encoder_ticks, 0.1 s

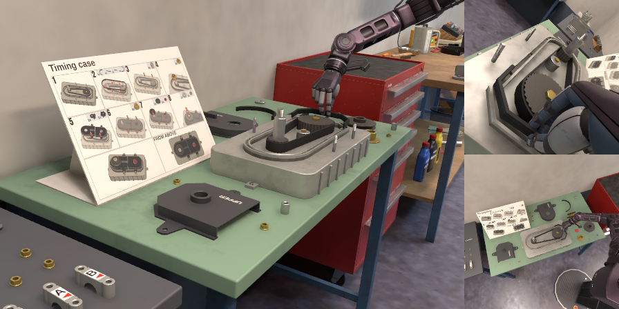R joints 9 66 -34 80 107 -41 -65, 407 -372 99, 1 1 -100, 71 71 1, 1, tips 13 31 105, 20 44 106, 5 46 105, -9 35 49, -18 34 45. Torso joints 882. Base. Camera 1012 963 455, -23 -91 -33, -97 22 7
2150,2802,1664,2958,3266,1584,1303,1,13,31,105,20,44,106,5,46,105,-9,35,49,-18,34,45,882,0,0,2048

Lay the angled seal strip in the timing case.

2118,2778,1700,2924,3325,1595,1246,0,14,38,103,19,39,104,5,42,103,-9,36,49,-18,34,45,882,0,0,2048
